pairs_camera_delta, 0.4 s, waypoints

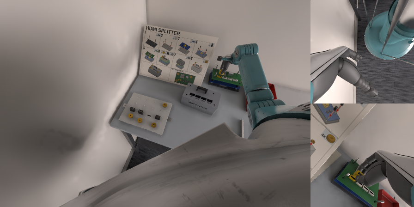R 402 -197 747, 1 54 84, 33 -80 51, 11, tips 15 34 124, 21 59 125, 4 60 125. L -208 643 580, 31 92 25, 28 16 -95, 96, tips 15 12 123, 21 -106 124, 4 -106 125. Base. Head -26 57. Camera 1480, 0 -54 -84

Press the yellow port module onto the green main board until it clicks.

R: position x=+0 y=+7 z=+9 rotation rx=+0.0 ry=-0.3 rz=+1.4 grip=-11 thumb thumb_x=+1 thumb_y=+14 thumb_z=-5 index index_x=+0 index_y=-10 index_z=-4 middle middle_x=+0 middle_y=-4 middle_z=-2 | base forward=+0 left=+0 turn_left=+0.0 | head pan=+0.1 tilt=+0.0
